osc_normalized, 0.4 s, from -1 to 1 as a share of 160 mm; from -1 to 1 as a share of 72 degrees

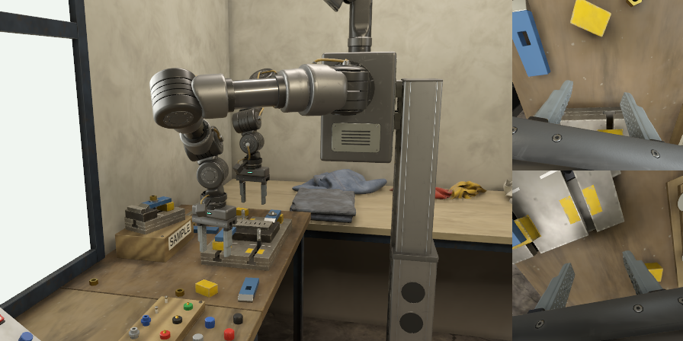R 414 -220 90, -1 -1 -100, 99 -15 0, 66. L 398 243 81, 0 0 -100, 97 -26 1, 66. Base. Camera -5 1362 542, 24 -95 -21, -97 -25 -1

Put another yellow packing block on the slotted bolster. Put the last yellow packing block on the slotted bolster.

[0.321, -0.395, -0.166, 0.006, -0.001, -0.064, -0.21, -0.047, 0.447, -0.143, 0.006, 0.000, -0.095, -0.19, 0.000, 0.000, 0.000]
